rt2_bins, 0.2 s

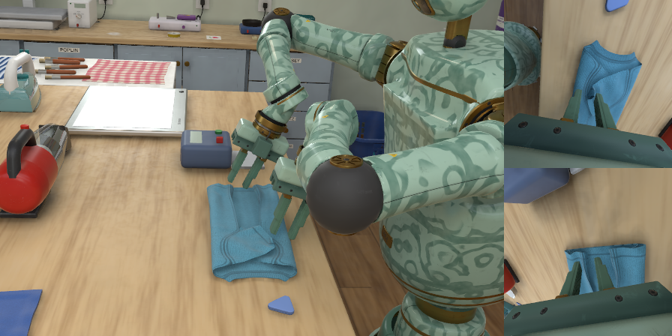R 443 -150 917, 41 0 -91, -91 0 -41, 25. L 383 85 928, 31 0 -95, 95 -1 31, 24. Base. Camera 564 976 1433, -12 -91 -40, -99 10 6

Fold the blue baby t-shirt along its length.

0 123 128 135 129 153 128 185 122 132 136 128 147 130 184 128 128 128
